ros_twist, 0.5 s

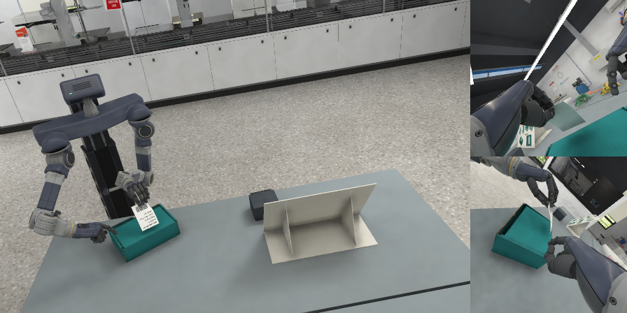R 551 -217 924, 4 20 -98, 15 97 21, 0, tips 32 78 94, 28 110 122, 6 40 64, -10 37 59, -22 37 54. L 499 -15 981, 86 1 -51, -51 -1 -86, 0, tips 15 -42 123, 21 -53 125, 5 -55 125, -12 -48 121, -27 -51 110. Base. Camera 1915 -316 1932, -76 43 -50, 55 82 -14

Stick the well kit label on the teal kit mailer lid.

right_twist: {linear: {x: 0.001, y: 0.006, z: -0.001}, angular: {x: 0.00, y: 0.00, z: 0.00}}
right_gripper: {position: 0.000}
right_thumb: {thumb_x: 0.000, thumb_y: 0.000, thumb_z: 0.000}
right_index: {index_x: 0.000, index_y: 0.000, index_z: 0.000}
right_middle: {middle_x: 0.000, middle_y: 0.000, middle_z: 0.000}
right_ring: {ring_x: 0.000, ring_y: 0.000, ring_z: 0.000}
right_little: {little_x: 0.000, little_y: 0.000, little_z: 0.000}
left_twist: {linear: {x: 0.000, y: -0.030, z: -0.004}, angular: {x: 0.00, y: -0.01, z: 0.01}}
left_gripper: {position: 0.000}
left_thumb: {thumb_x: 0.000, thumb_y: 0.000, thumb_z: 0.000}
left_index: {index_x: 0.000, index_y: 0.000, index_z: 0.000}
left_middle: {middle_x: 0.000, middle_y: 0.000, middle_z: 0.000}
left_ring: {ring_x: 0.000, ring_y: 0.000, ring_z: 0.000}
left_little: {little_x: 0.000, little_y: 0.000, little_z: 0.000}
cmd_vel: {linear: {x: 0.000, y: 0.000}, angular: {z: 0.000}}
